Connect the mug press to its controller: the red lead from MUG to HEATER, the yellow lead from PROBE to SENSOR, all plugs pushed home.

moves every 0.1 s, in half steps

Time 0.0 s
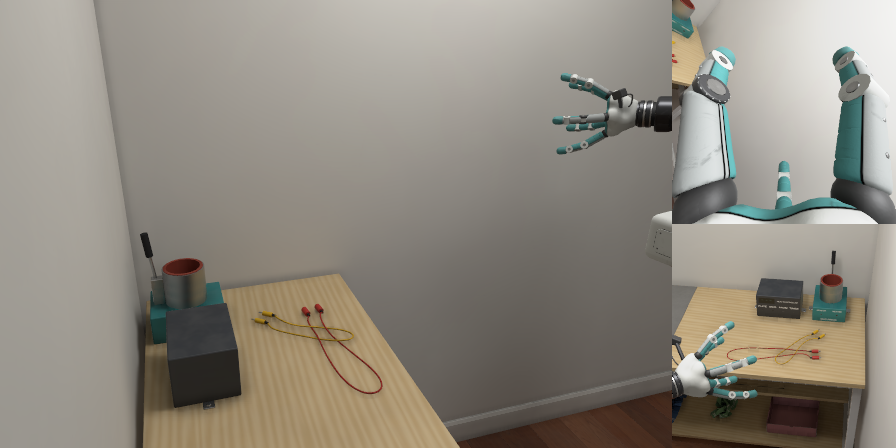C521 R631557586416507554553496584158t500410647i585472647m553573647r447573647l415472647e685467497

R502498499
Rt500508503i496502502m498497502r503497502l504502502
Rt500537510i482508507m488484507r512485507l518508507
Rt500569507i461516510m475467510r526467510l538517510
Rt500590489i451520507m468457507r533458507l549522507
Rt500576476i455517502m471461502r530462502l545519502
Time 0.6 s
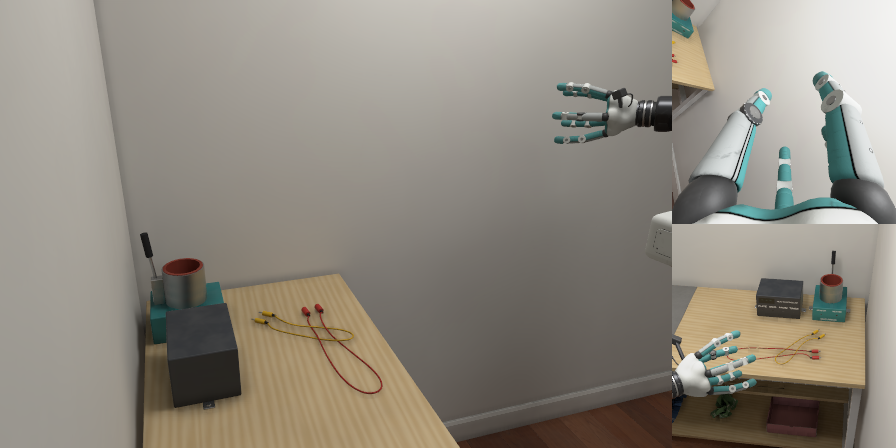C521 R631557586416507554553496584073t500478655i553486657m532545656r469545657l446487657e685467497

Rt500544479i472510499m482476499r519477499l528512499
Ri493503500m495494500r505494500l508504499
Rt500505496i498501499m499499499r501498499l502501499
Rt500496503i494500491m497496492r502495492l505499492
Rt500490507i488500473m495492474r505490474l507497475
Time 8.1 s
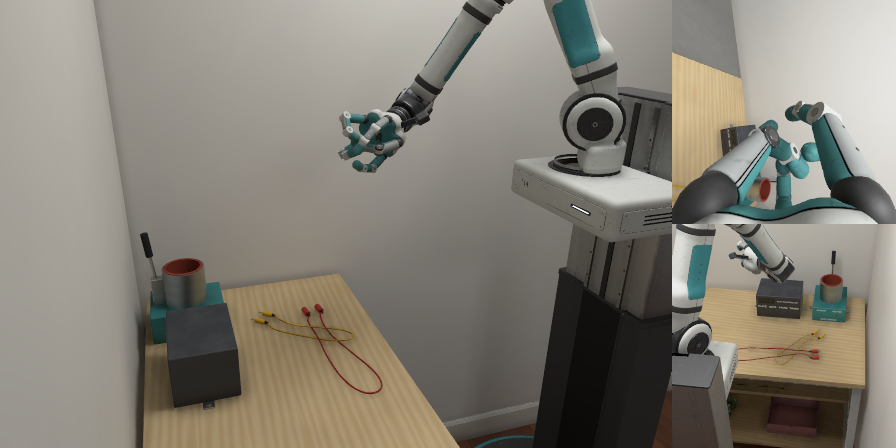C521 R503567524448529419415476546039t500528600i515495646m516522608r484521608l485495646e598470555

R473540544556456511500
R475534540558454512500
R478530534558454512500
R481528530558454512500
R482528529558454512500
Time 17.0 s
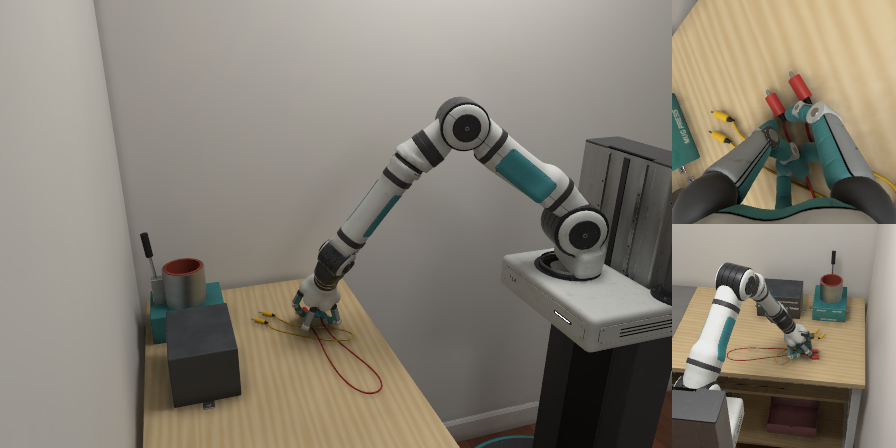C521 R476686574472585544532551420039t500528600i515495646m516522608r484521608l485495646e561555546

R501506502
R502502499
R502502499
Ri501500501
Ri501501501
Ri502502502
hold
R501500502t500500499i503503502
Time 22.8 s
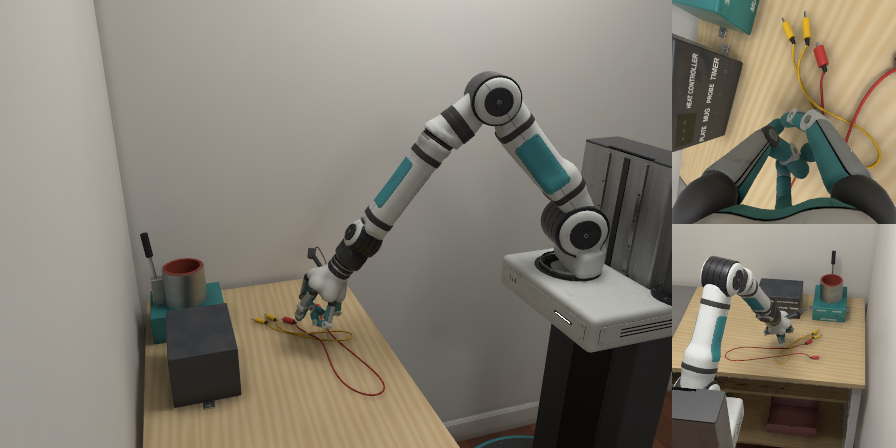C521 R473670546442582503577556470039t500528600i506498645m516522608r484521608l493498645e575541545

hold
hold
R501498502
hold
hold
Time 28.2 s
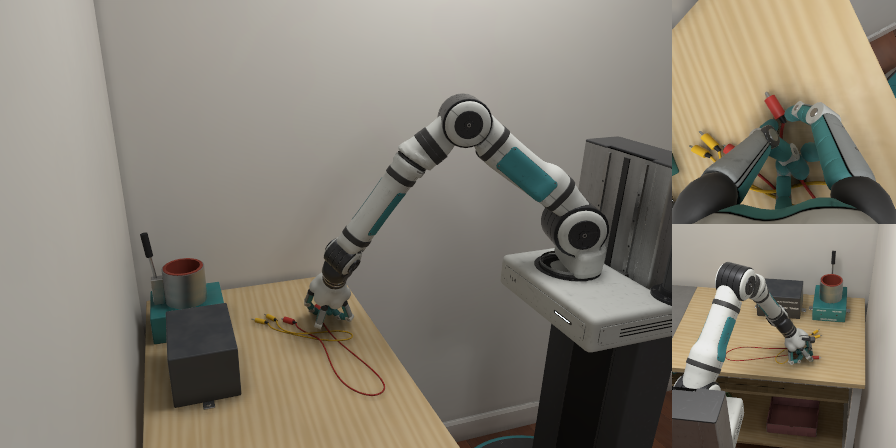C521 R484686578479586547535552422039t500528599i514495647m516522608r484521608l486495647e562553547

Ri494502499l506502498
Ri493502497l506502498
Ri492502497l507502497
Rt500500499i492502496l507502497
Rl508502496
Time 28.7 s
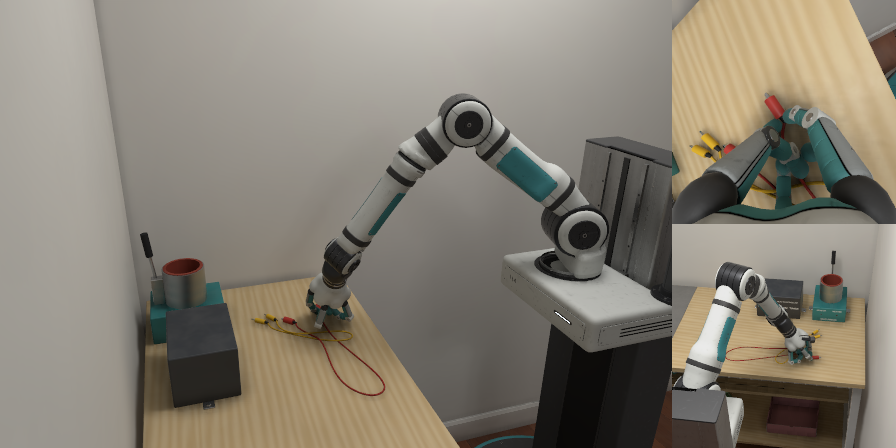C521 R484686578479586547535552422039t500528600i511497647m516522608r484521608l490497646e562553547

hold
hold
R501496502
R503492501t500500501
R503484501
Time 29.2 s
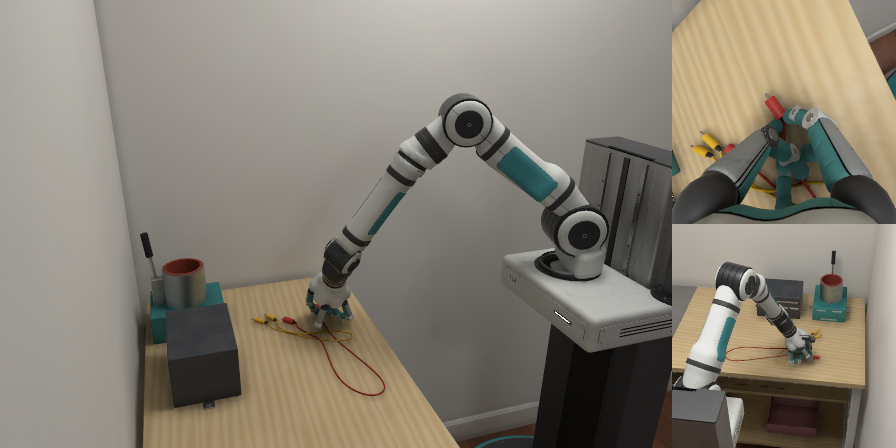C521 R484685579479586547535552422039t500528599i511498647m516522608r484521608l490498646e562553547

R503476501
R501470502
R500468500
R500476500
hold
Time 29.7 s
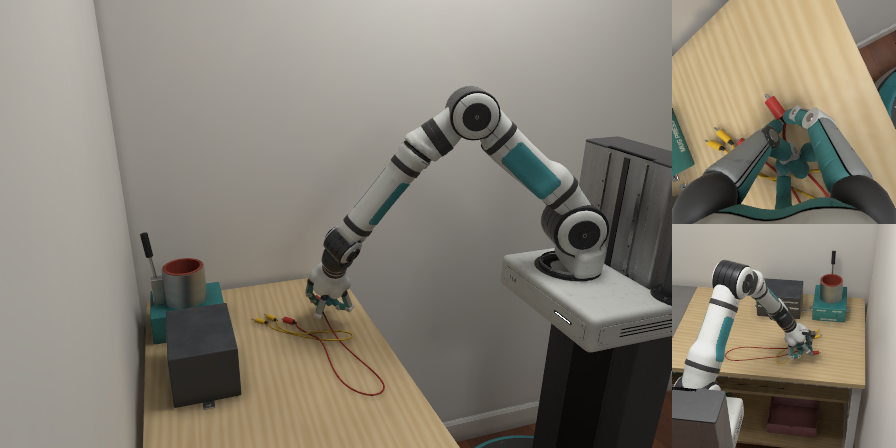C521 R484678579479586547535552422039t500528600i511498647m516522608r484521608l490498646e566549547

hold
hold
R501476496502492506500
R499456485502480512500
R493460460501464516500
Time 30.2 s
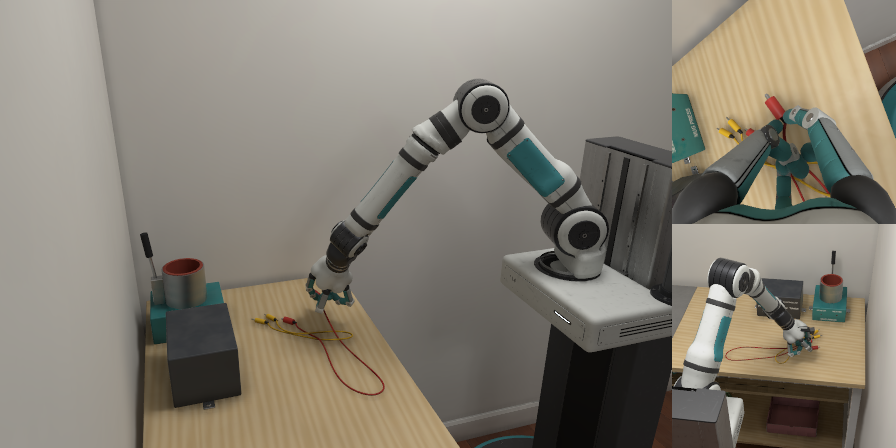C521 R483672576469584545540555426039t500528600i511498647m516522608r484521608l490498646e570545547

R486476433501452515500
R480488420498444513500
R480494420495442510500
R481496424491444505500
R480496427489444504500
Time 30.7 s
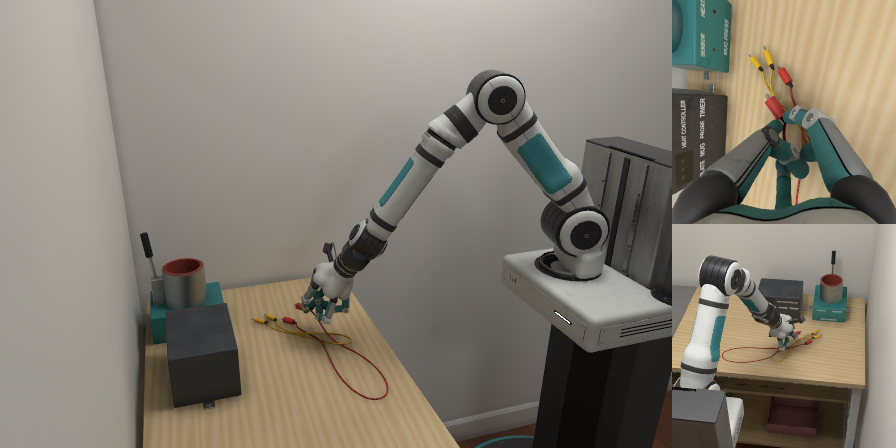C521 R476670554444581519567557452039t500528600i511498647m516522608r484521608l490499646e576541544

R481496430490446501500
R482496434492450496500
R481496435492452496500
R471498425492448496500
R461500414495442497500
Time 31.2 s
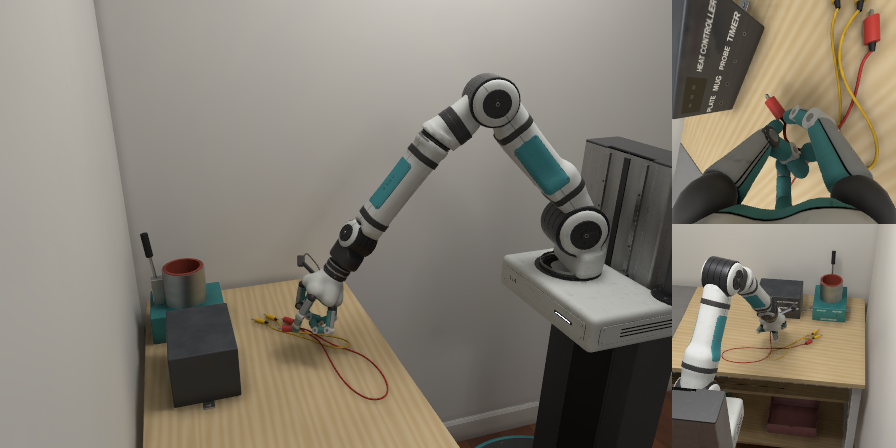C521 R471670535445583489583553482039t500528600i511498647m516522608r484521608l490499646e574542544

R451510423497452497500
R444522445499468496500
R449526468499484498500
R463522485
R479510494
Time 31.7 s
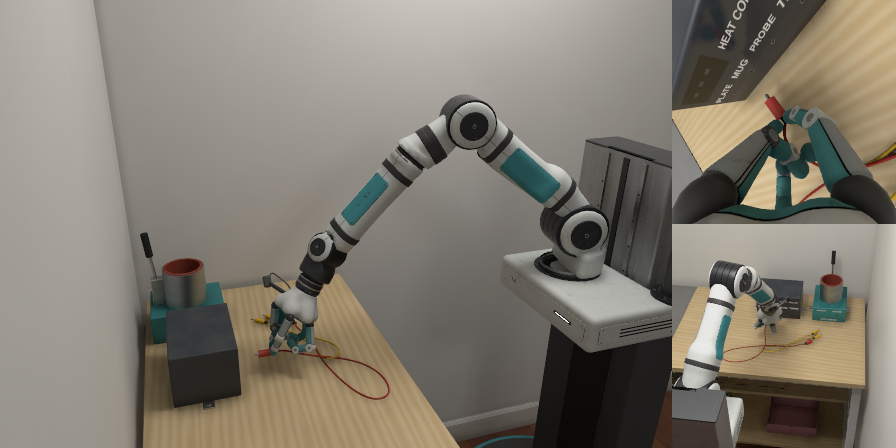C521 R458677521452584475586550505039t500528600i511498647m516522608r484521608l490499646e562553542

R491502499499500503500
hold
hold
hold
R500500500
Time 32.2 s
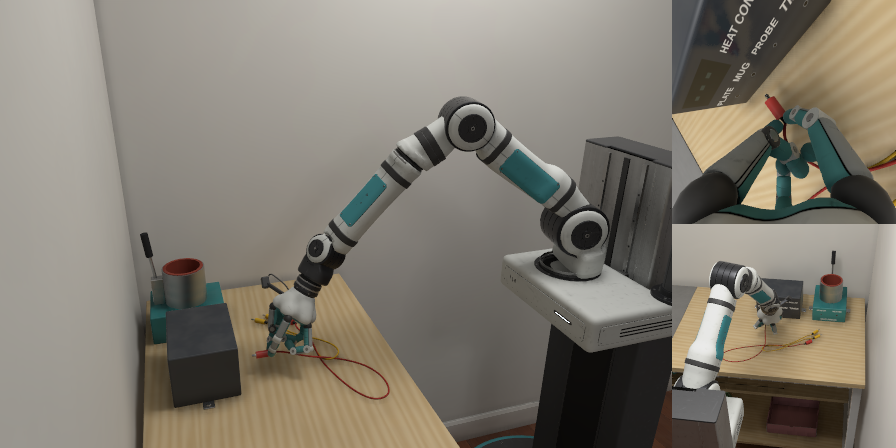C521 R457677521452584474586551505039t500528600i511498647m516522608r484521608l490499646e562554542

R498500501
R491498499
R484498497
R475500494501500497500
R470500491501502497500
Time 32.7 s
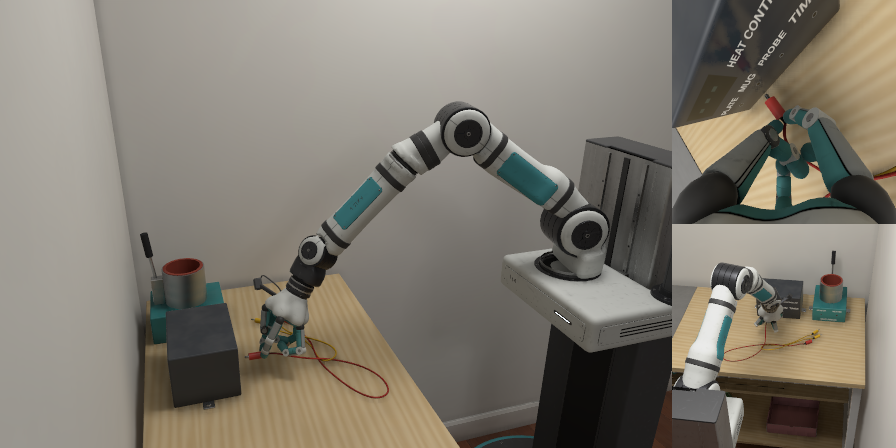C521 R452677520452584475586550505039t500528600i511498647m516522608r484521608l490499646e559556541

R477500493
R486498496
R491498499
R491496499
R493496498497500505500
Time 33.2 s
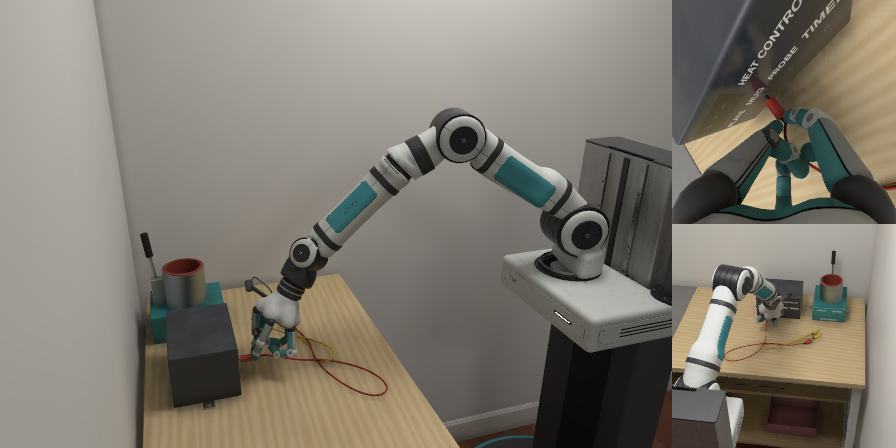C521 R448677518452584475586550504039t500528600i511498647m516522608r484521608l490500646e557559540

R493496498497500509500
R493498498496502512500
R492498496494504515500
R491498497495504516500
R492498501497504516500
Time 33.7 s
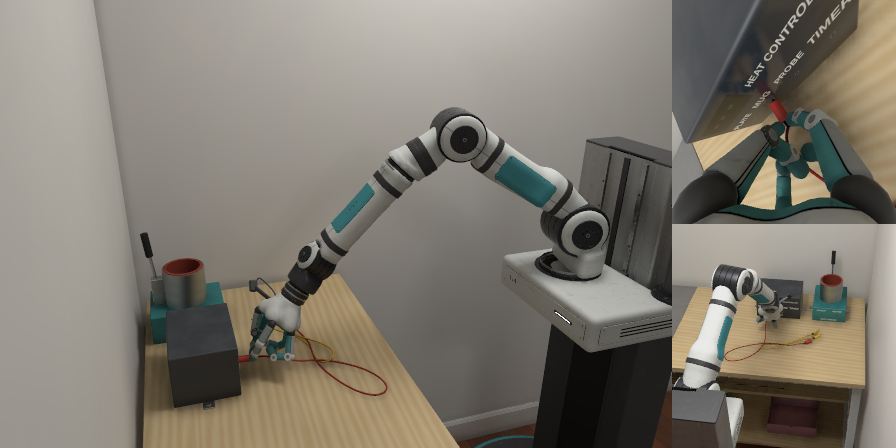C521 R447677518442577473580560500039t500528600i511502646m516522608r484521608l491503645e557559540

R490498501497502511500i492496497
R489496499l507496498
R486494496l506495498
R484494495
R484496495i491493497l505494498
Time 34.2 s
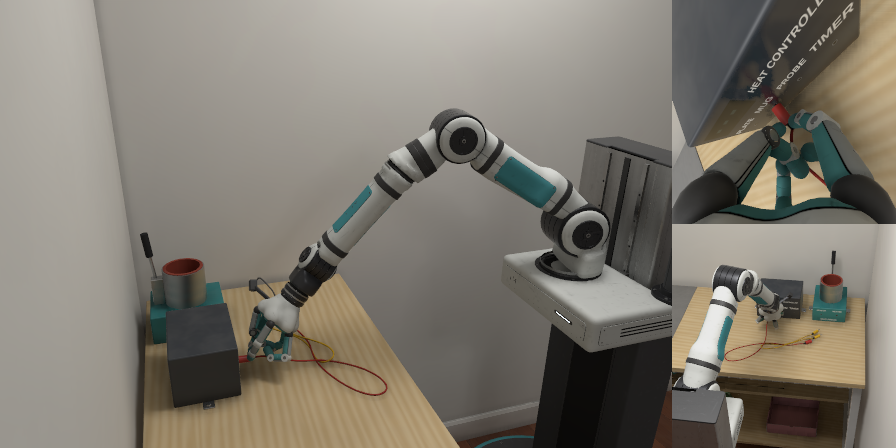C521 R445677518439575473578563499039t500528600i512507646m516522608r484521608l491502645e557560540

R484496495
R483498493
R483498493
R485498492
hold
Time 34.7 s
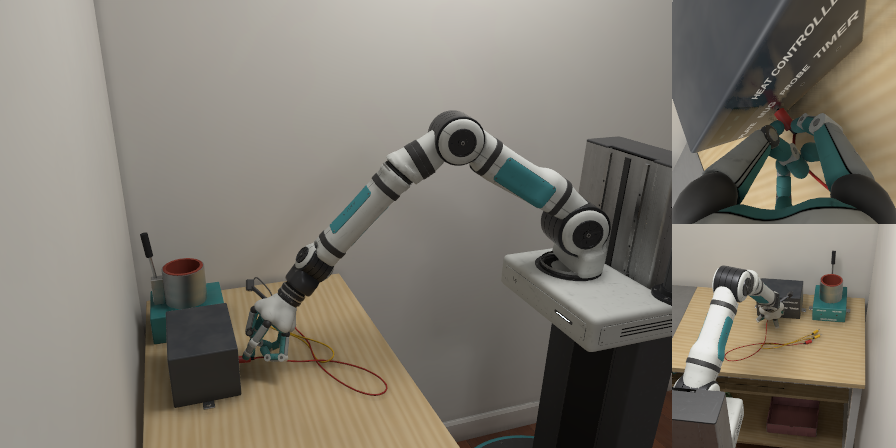C521 R443677517439575473578563499039t500528600i512512643m516522608r484521608l491500645e556561540

R497502497
R506504500
R513504500l505500497
R515504501i491490498l506504496
R511502501i491494497l506506496
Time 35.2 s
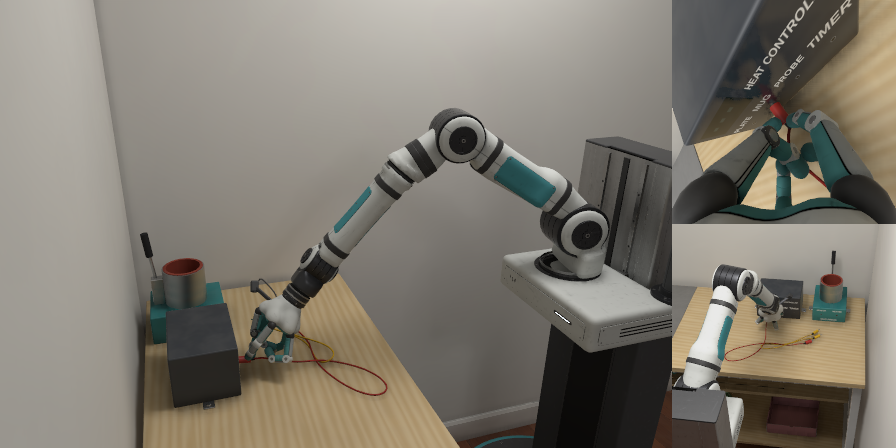C521 R446678518439574473578563499039t500528600i511503646m516522608r484521608l491495646e557560540

hold
hold
hold
R493496498
R486492496
R483492493
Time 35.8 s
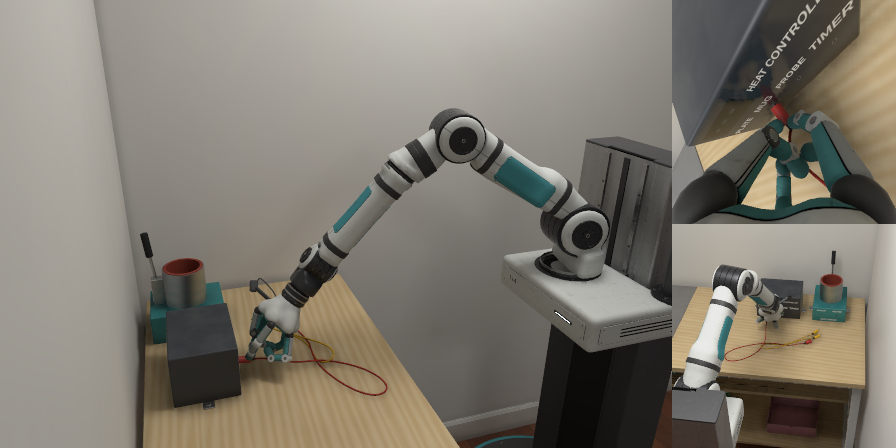C521 R445677518439575473578563499039t500528600i511506645m516522608r484521608l491499645e557560540

R482496491
R484496490
R487498492
R486500496
R488500502i491487499
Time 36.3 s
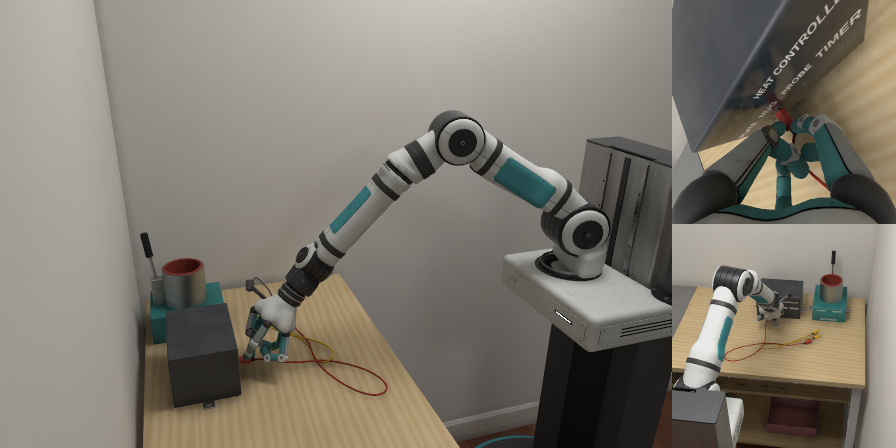C521 R443677517439575473578563499039t500528600i512512643m516522608r484521608l492502644e556561540

R488502502
Ri494493499
R499502496i496504498
R502500493i496506497l504497499
hold
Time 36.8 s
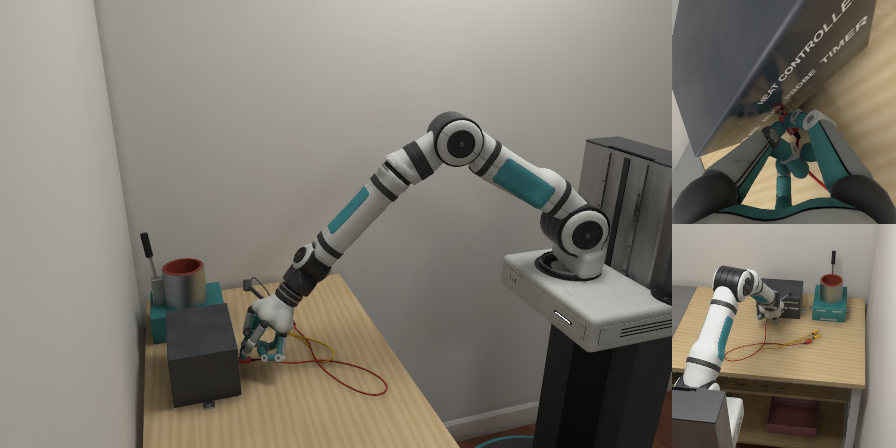C521 R442676517439574473577563499039t500528600i509501645m516522608r484521608l493502644e556561540

R502502499l503499499
R509506503i494504496l503502498
R519508506i494503497l504503498
R525508506l504504497
R523508505i495503497l504504497
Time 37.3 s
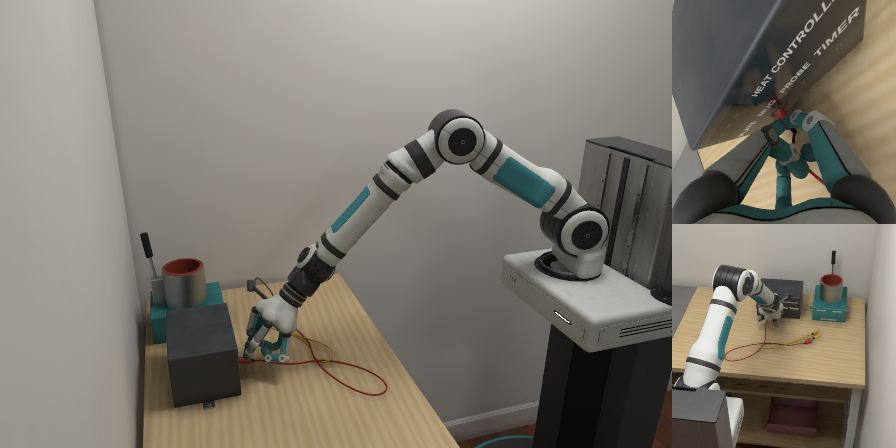C521 R445677517439574473577563499039t500528600i508502646m516522608r484521608l494500644e557560540

R516506503
hold
hold
hold
Ri507497501l493497501
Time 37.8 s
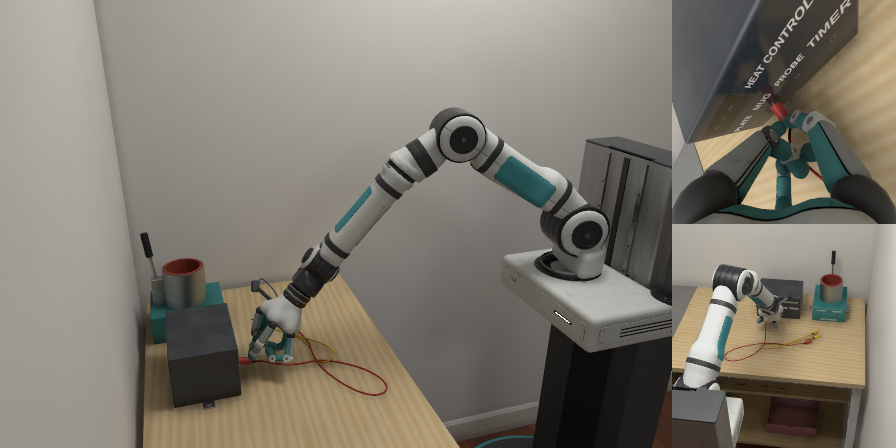C521 R446678518439574473577563499039t500528600i508502645m516522608r484521608l494502644e557559540

hold
Ri507497501l493497501
Ri507497500l492497501
Ri506498500l495499501
Ri502498500l498499501
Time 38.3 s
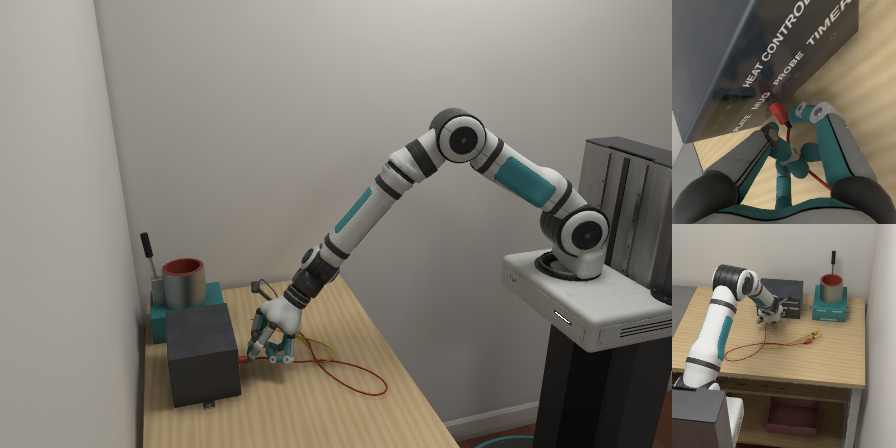C521 R446678518439574473578563499039t500528600i518498645m516522608r484521608l484498645e557559540

Ri499498501l500498501
Rl501498501
Ri498498501l501498501
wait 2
R503498501501496496500
R503500501502492493500
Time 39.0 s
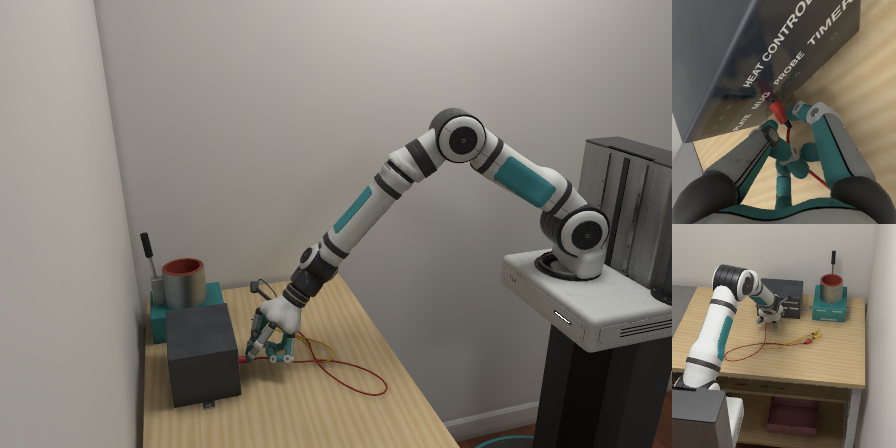C521 R446678518441576472579562501039t500528600i516495647m516522608r484521608l485495647e557559540

R503500503503490491500
R506500504504488488500
R508500504506484485500
R508502504505484484500
R506500504505490490500
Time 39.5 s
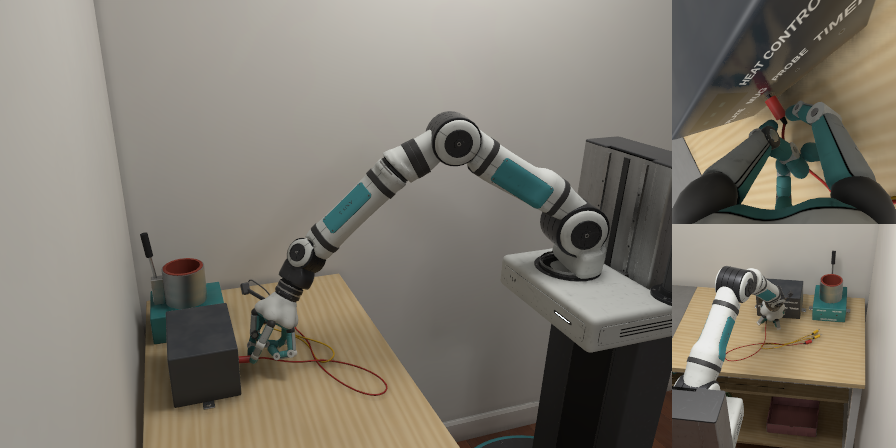C521 R448679518455584469585551513039t500528600i516495647m516522608r484521608l485495647e555561542

R503498503503496497500
hold
hold
Ri492502499l508502499
hold
Ri492502499l508502499
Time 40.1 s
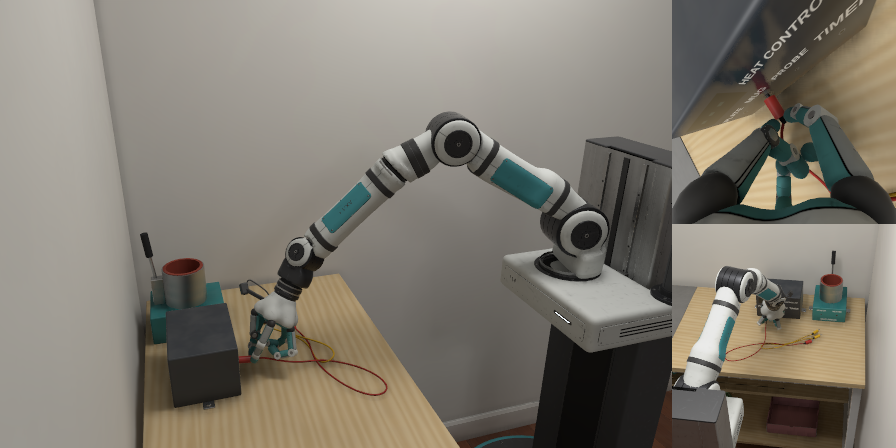C521 R448679518455584469585550515039t500528600i513496647m516522608r484521608l488496647e555562542

Ri494502498l505502499
Ri490503496l508503497
Ri488503495l511503496
Ri487502494l512502494
Ri484502491l515502491
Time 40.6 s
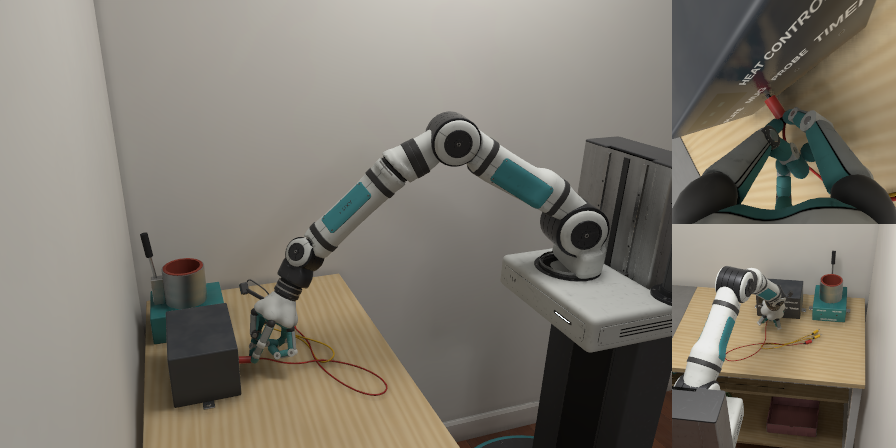C521 R448679518455584469585551515039t500528600i510498648m516522608r484521608l491498648e555562542

Ri484500491l515501491
Ri483499491l515500491
hold
hold
R498498501
R493496498
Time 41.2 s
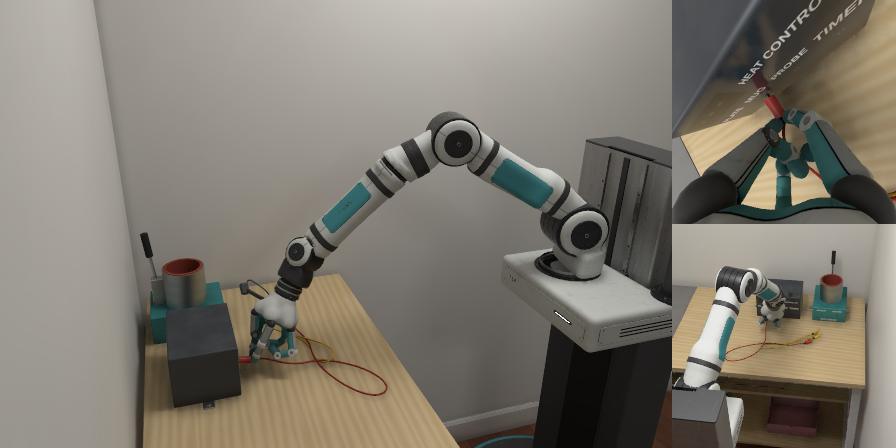C521 R448679518456584469585550515039t500528600i510498648m516522608r484521608l491498648e555562542

R489494497
R489494497
R489494497
R486494496i496493498l506495496
R484492497i497488498l508491496
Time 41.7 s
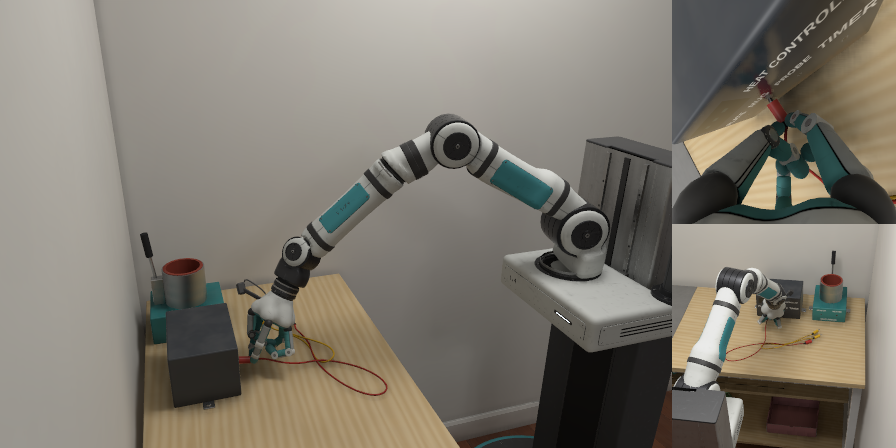C521 R446678518456584469585550515039t500528600i509503647m516522608r484521608l490503647e554563542

R482492497i499487499l509490495
R482492496i496488498l511491495
R480492496i492490497l512491495
R482492496i488491496l513491496
hold
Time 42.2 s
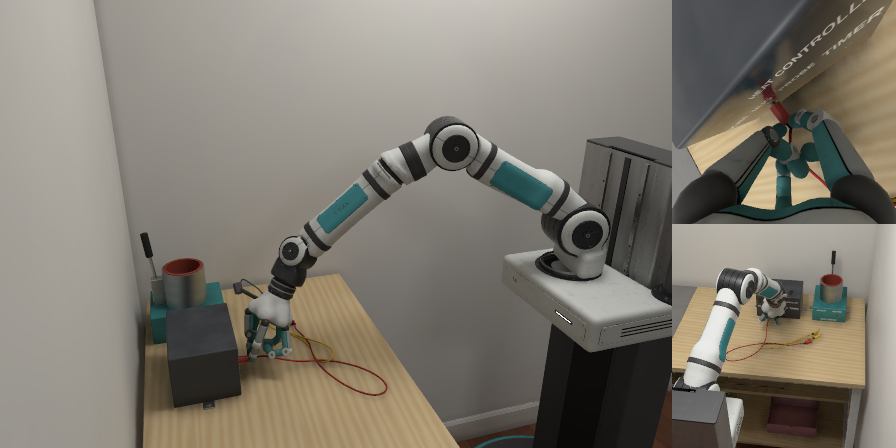C521 R445678518457585469586549515039t500528600i513505645m516522608r484521608l492505644e554564542

R493494498
R501498502
R505500503
R507500502
hold
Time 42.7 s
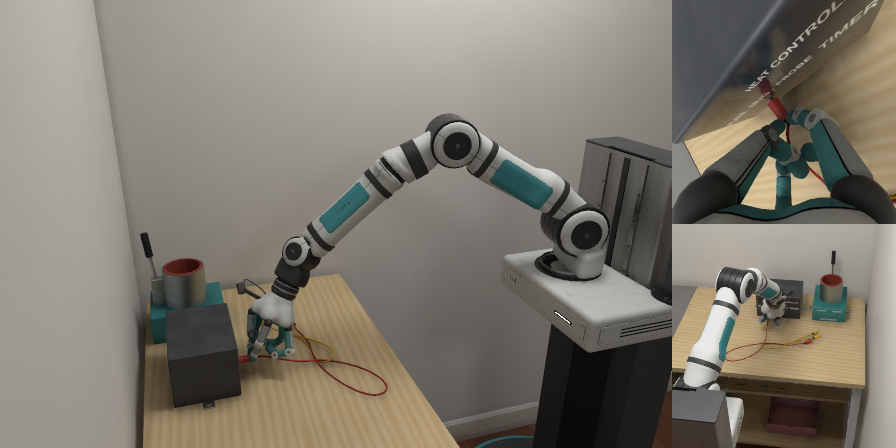C521 R447678518456584469585550515039t500528600i513500647m516522608r484521608l493499646e555562542

hold
hold
R492496501
R487494498
R484494495
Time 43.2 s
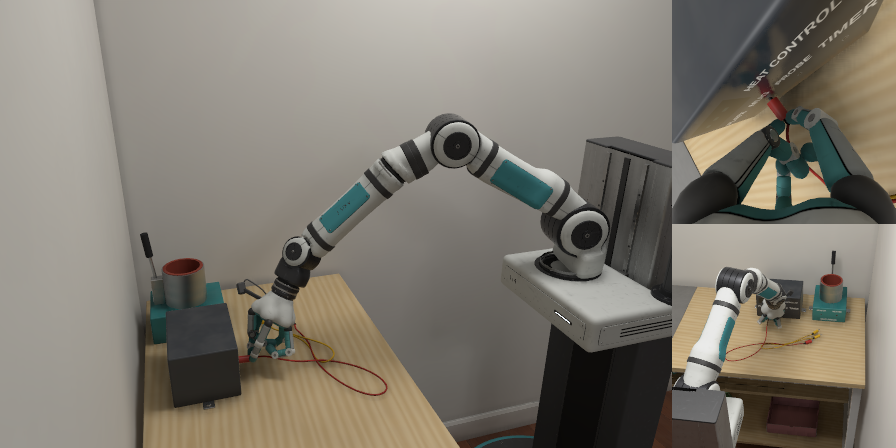C521 R447678518456584469585550515039t500528600i513501647m516522608r484521608l493500646e554563542

R480492492
R480492492
R481492494499500503500
R483494499
R482496504
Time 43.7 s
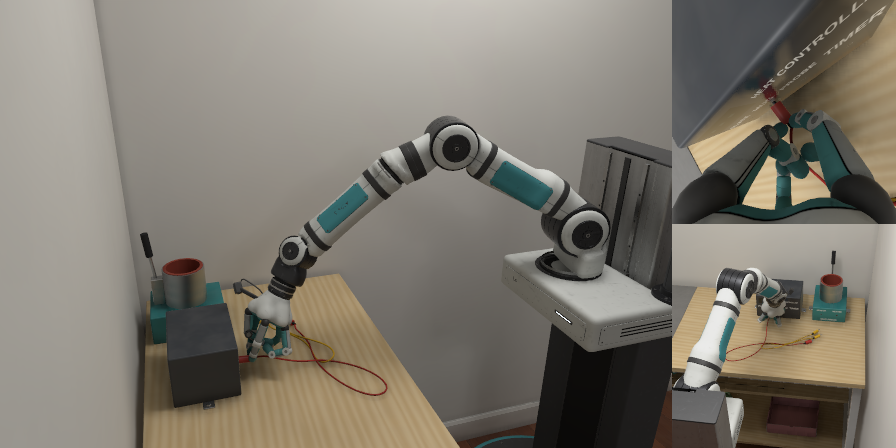C521 R445678518457585469586549515039t500528600i513506646m516522608r484521608l493505645e554564542

R482496504
hold
R487494494i489491498l502488501
R488494489i488491498l501487501
Ri488491499l500487501
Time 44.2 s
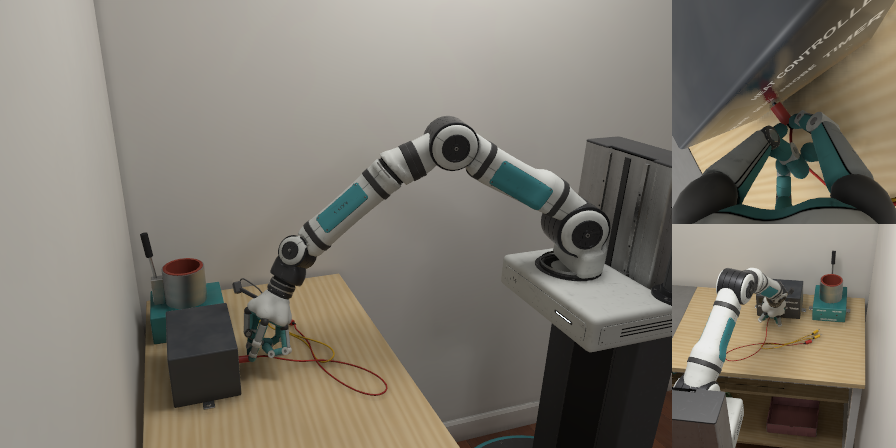C521 R445678518457585469586549515039t500528600i512507646m516522608r484521608l492506645e554564542

R489496497i487491497
R494498500i486491495
R503500501i487491494l505489500
R507502502
R509500501
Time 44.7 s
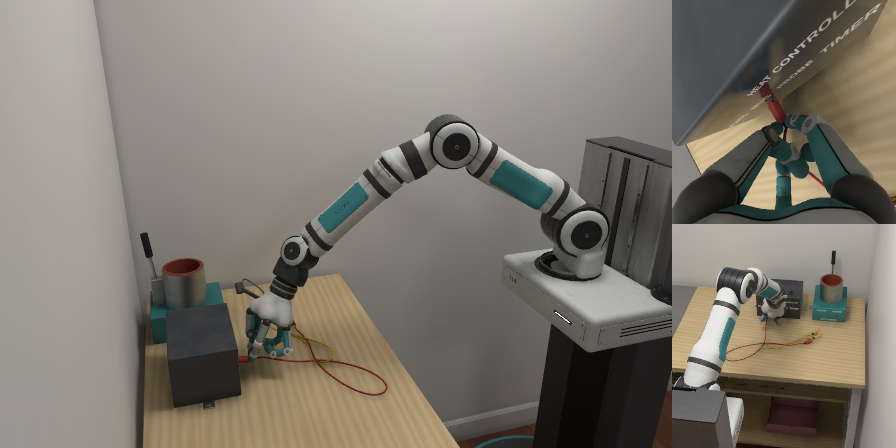C521 R446678518456584469585550515039t500528600i508503647m516522608r484521608l488501646e554563542

hold
R502498499
R500498500
hold
Ri507498501l495498500
Rl493498500
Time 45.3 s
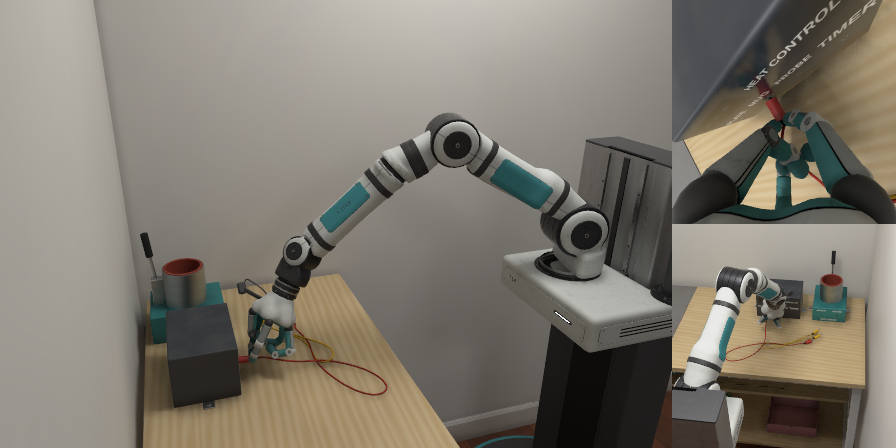C521 R447678518456584469585550515039t500528600i509500647m516522608r484521608l488498647e555562542

Ri507498501l493498500
Ri507497501l494498501
Ri506496500l500500501
Ri501498500l502500500
Ri499498500
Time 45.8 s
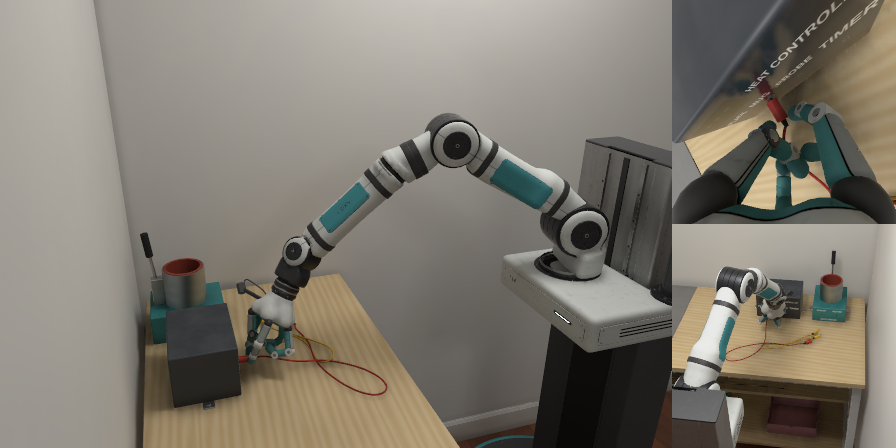C521 R447678518456584469585550515039t500528600i518497647m516522608r484521608l482496648e555562542

Ri497499499l502499499
Ri498499499
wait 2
R507500502
R512502504
R509502503
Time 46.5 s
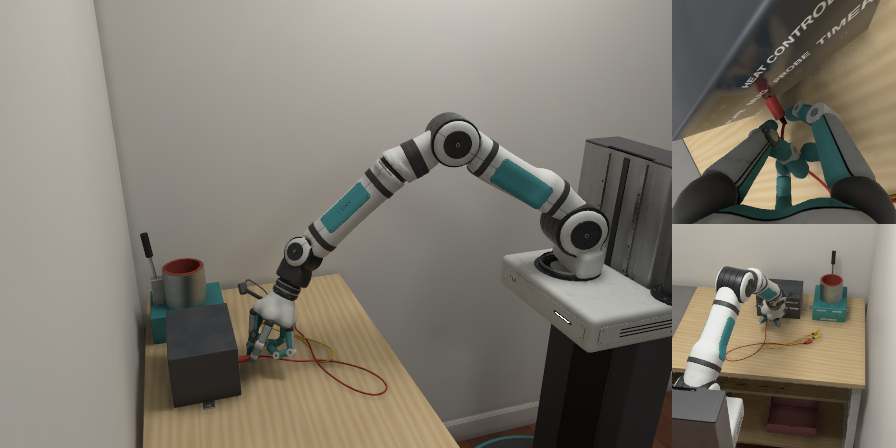C521 R448679518456584469585550515039t500528600i515495647m516522608r484521608l484495647e555562542

hold
hold
Ri492502499l508502499
hold
Ri492502499l508502499
Ri494502499l505502499
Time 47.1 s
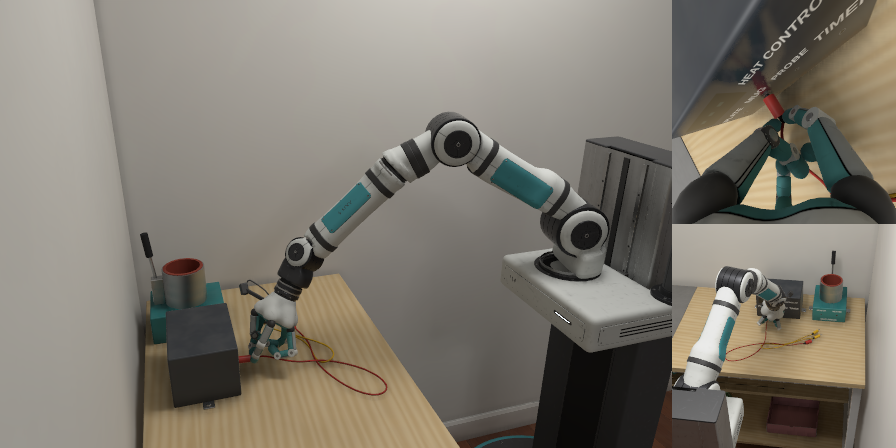C521 R448679518456584469585550515039t500528600i510497647m516522608r484521608l490497647e555562542

R503498501i491503497
Ri488503495
Ri485503492
Ri485503491
Ri488502492
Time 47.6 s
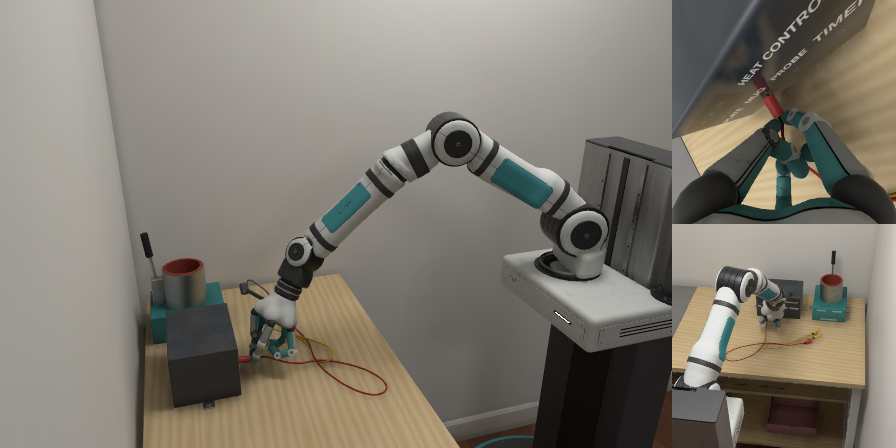C521 R448679519455584469585551515039t500528600i508498648m516522608r484521608l489498648e555562542

Ri489501493
Ri491500494
Ri492500494
hold
R497496499i491501494
R491494499i490502493l508501496
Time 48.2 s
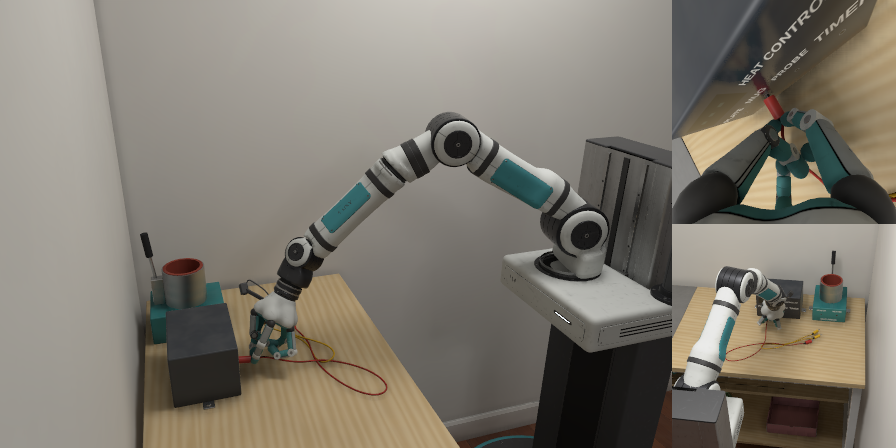C521 R448679518456584469585550515039t500528600i506499645m516522608r484521608l488499648e555562542

R489494497l510500495
R487494498i490499495l513499493
R486494496i490495496l517496491
R484492495i490491498l518494491
R482492496i492490500l518493491
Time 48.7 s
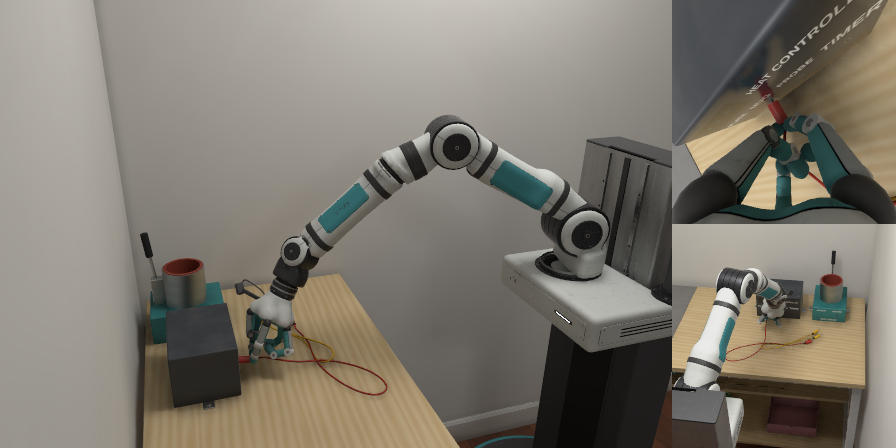C521 R446678518457585469586549515039t500528600i505506644m516522608r484521608l489504646e554563542

R478490497i493489500l519493490
R475488496i497488502l519494490
R473488494
hold
hold
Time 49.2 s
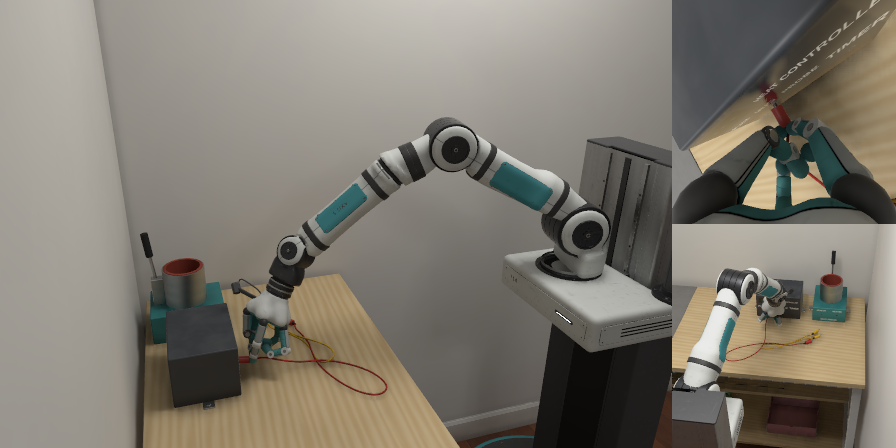C521 R445678517457585469586549515039t500528600i505512643m516522608r484521608l490509645e553565542

hold
R480492498
R478490499
R479490501
R479490501
R485492501
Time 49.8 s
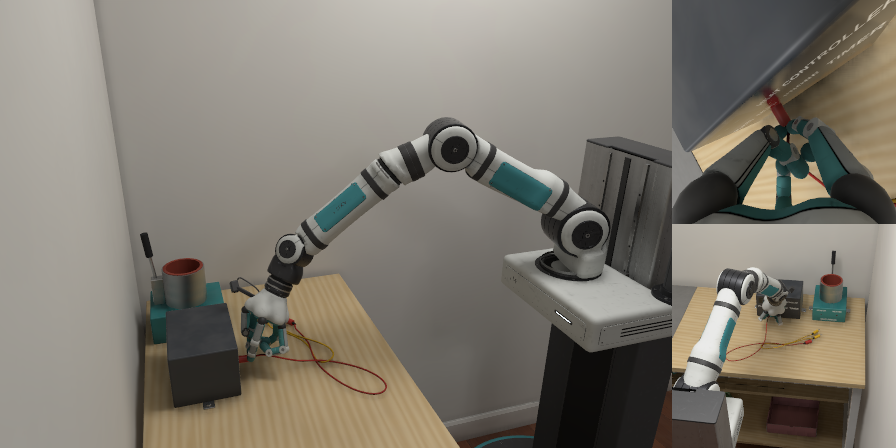C521 R444677518457585469586549515039t500528600i506511644m516522608r484521608l490508645e553565542

hold
hold
R485494499
R487494500
R494498502
R506502504
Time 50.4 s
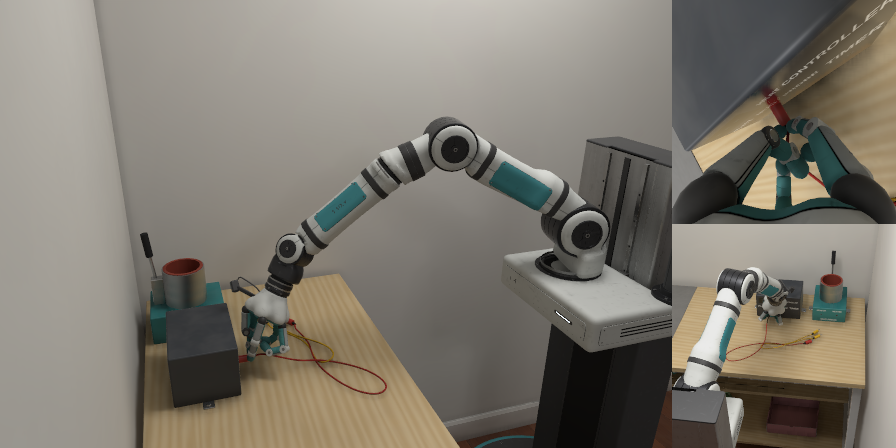C521 R444677518457585469586549515039t500528600i506509644m516522608r484521608l490507646e553564542

R512504504
R515506506
hold
R503500503
hold
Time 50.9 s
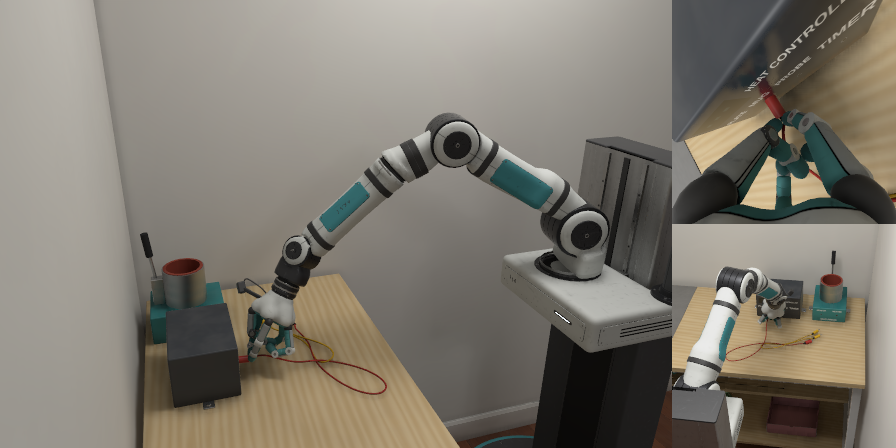C521 R447678518456584469585550515039t500528600i507499647m516522608r484521608l490497648e555562542

hold
Ri507498501l495498500
Rl492498501
Ri508498501
Ri507498501l494498501
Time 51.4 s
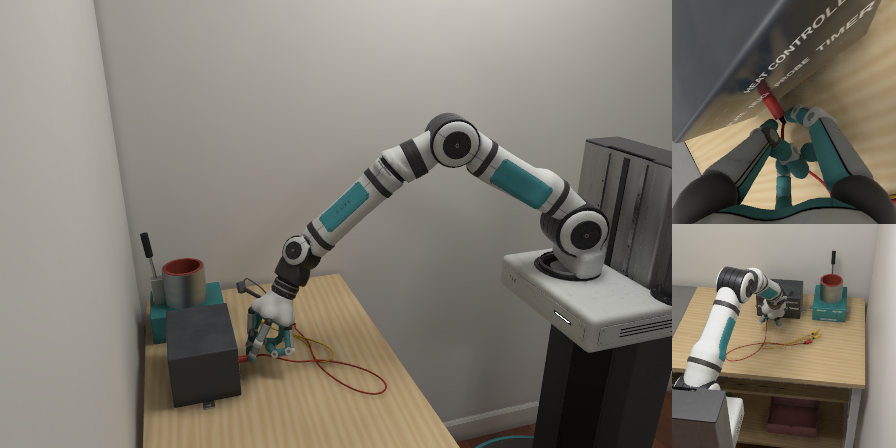C521 R447678519456584469585550515039t500528600i514497648m516522608r484521608l484495648e555562542

Ri502499500l500500499
Ri500499499
hold
hold
Ri500499499
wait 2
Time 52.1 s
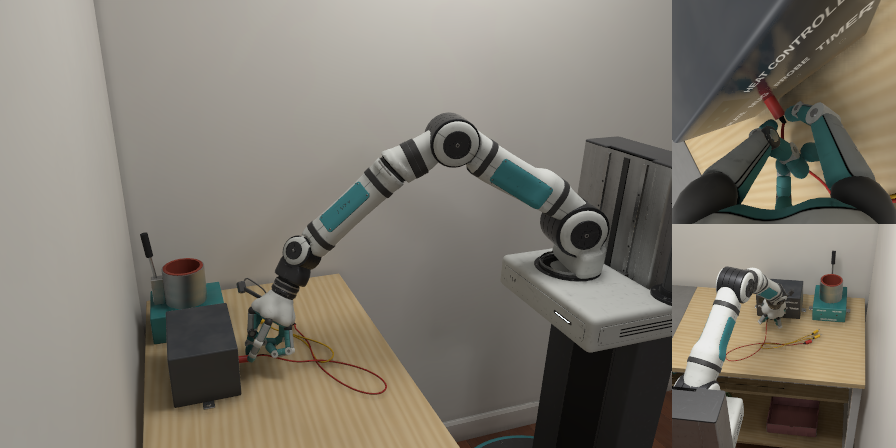C521 R447678519456584469585550515039t500528600i515495646m516522608r484521608l484495647e555562542

R512474504
R524452509497502499500
R535450511490514495500
R540464512479530492500
R533474512468544487500
